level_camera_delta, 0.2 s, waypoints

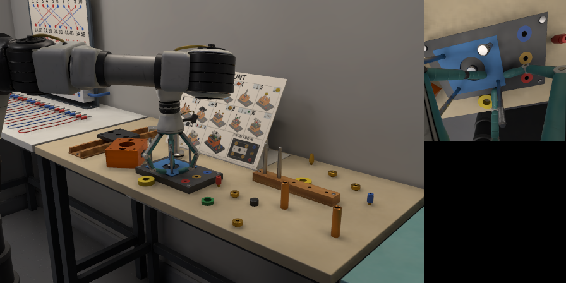R -120 527 1281, 1 100 -1, 9 -1 -100, 40, tips 0 -26 166, 23 13 167, -23 13 167. Base. Camera 532, 0 31 95, 100 1 0

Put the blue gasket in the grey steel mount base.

R500500500500500500503t500498500i502501500m498501500 B500500500
